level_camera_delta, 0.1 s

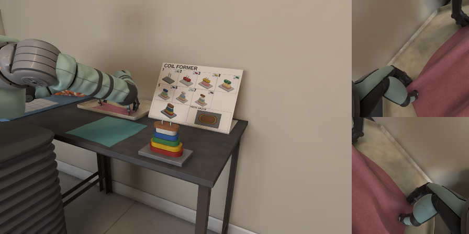R -224 388 1178, -4 100 -7, 44 8 89, 32, tips 13 17 105, 18 61 105, 3 61 105. L -411 390 1264, -4 100 -8, -44 -9 -90, 11, tips 14 -31 101, 17 -52 103, 3 -56 104. Base. Camera 407, 1 34 94, 100 -3 0

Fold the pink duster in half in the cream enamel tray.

R499504496499500500498t500502499i500498500m500500500 L498502497500500500489t501490497i500507498m500505499 B500500500
